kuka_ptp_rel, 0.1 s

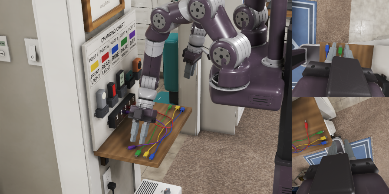R joints 24 -9 89 82 47 6 -62, 361 -292 133, 21 -1 -98, -15 -99 -2, 27. L joints -16 33 65 69 116 -34 -19, 412 208 76, 6 50 -86, 99 -10 0, 27. Torso joints 913. Base. Camera -161 1501 983, 34 -82 -46, -93 -36 -4

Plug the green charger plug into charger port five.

R: PTP_REL {A1 2.12, A2 2.08, A3 -2.23, A4 0.56, A5 -2.58, A6 -0.16, A7 0.78}
L: PTP_REL {A1 -0.49, A2 1.90, A3 -1.01, A4 -1.28, A5 2.30, A6 -0.39, A7 0.62}
